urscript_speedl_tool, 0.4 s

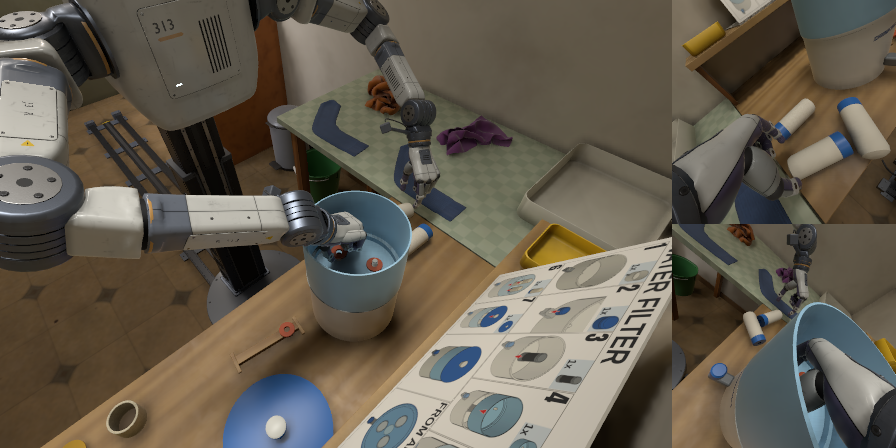R -5 606 453, 0 100 0, 73 0 69, 30, tips 15 23 125, 24 68 125, 6 68 126, -10 43 56, -22 42 51. L 194 697 710, -18 98 -7, -35 0 94, 39, tips 15 -10 124, 15 -84 125, 6 -43 75, -10 -40 66, -21 -39 60. Base. Camera 781, -2 75 66, 100 2 0

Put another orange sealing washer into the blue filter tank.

speedl(in_tool([0.001, 0.000, 0.040, 0.00, -0.02, 0.00]), a=5) # right
rq_move(216) # right
set_thumb([0.003, 0.002, -0.001]) # right
set_index([0.000, 0.000, 0.000]) # right
set_middle([0.000, 0.000, 0.000]) # right
set_ring([0.000, 0.000, 0.000]) # right
set_little([0.000, 0.000, 0.000]) # right
speedl(in_tool([0.000, 0.000, 0.000, 0.00, 0.00, 0.00]), a=5) # left
rq_move(151) # left
set_thumb([0.000, 0.000, 0.000]) # left
set_index([0.000, 0.000, 0.000]) # left
set_middle([0.000, 0.000, 0.000]) # left
set_ring([0.000, 0.000, 0.000]) # left
set_little([0.000, 0.000, 0.000]) # left
set_base([0.000, 0.000, 0.000])
